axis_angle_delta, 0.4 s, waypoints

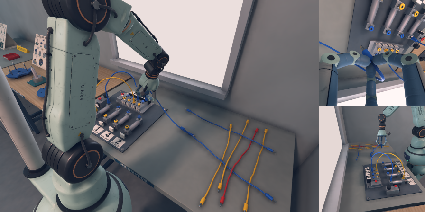R 421 98 219, 8 37 -93, 18 91 38, 7, tips 0 -12 129, 9 5 134, -11 4 134. Base. Camera -120 -369 693, 65 46 -60, 57 -82 -1

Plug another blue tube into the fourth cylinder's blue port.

position: -0.8 11.7 -7.2; rotation: 0.98 -0.19 0.06 20.3; gripper: 0.0; thumb: 0.0 0.4 -0.1; index: -1.2 -0.7 -0.9; middle: 1.3 -0.6 -1.0
base: 0.0 0.0 0.0
